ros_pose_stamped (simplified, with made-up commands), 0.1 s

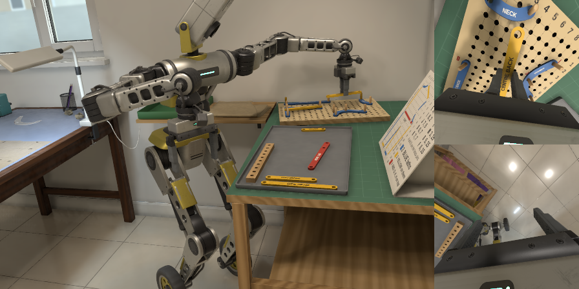R 490 -310 163, 0 0 -100, 0 -100 0, 110. L 173 703 94, 0 0 -100, 91 -41 0, 20. Base. Camera 1343 -819 564, -78 53 -34, 59 80 -9
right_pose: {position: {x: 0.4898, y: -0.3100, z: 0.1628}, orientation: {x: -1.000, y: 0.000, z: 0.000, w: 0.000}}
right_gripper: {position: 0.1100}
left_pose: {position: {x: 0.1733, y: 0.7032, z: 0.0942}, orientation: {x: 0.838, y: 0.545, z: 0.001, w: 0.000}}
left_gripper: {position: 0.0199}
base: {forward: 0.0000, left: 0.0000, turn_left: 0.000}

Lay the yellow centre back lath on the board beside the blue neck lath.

right_pose: {position: {x: 0.4899, y: -0.3099, z: 0.1629}, orientation: {x: -1.000, y: 0.000, z: 0.000, w: 0.000}}
left_pose: {position: {x: 0.1470, y: 0.7412, z: 0.0942}, orientation: {x: 0.878, y: 0.478, z: -0.003, w: -0.001}}
left_gripper: {position: 0.0000}
base: {forward: -0.0001, left: 0.0000, turn_left: 0.000}
